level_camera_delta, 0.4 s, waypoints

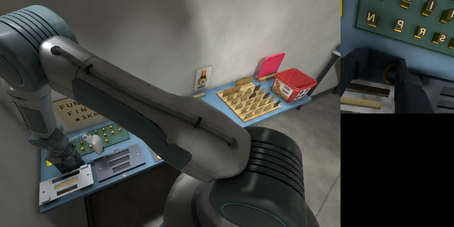R -385 716 376, 2 99 12, 91 -7 42, 53. Base. Camera 733, 0 73 68, 100 0 0

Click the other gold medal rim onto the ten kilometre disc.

R492505516500500500500 B500500500
